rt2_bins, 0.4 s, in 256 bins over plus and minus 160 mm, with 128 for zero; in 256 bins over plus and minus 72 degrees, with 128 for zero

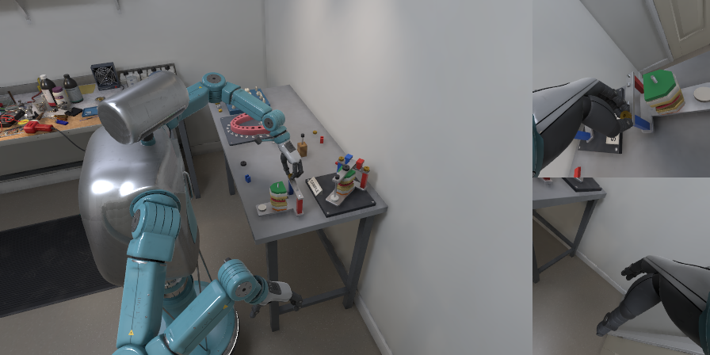R 318 -395 112, -9 0 -100, 100 0 -9, 96, tips 15 -12 123, 21 106 124, 4 106 125. L 544 118 116, 0 0 -100, -47 88 0, 12, tips 16 -34 123, 24 -61 125, 5 -61 124. Base. Camera 200 -837 963, 19 74 -65, 96 -28 -4

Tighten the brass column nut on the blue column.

0 128 128 128 128 128 128 0 128 128 128 128 128 128 128 128 128 129 129 127 128 128 59 255 128 128 128 128 128 128 128 128 128 128 128 128
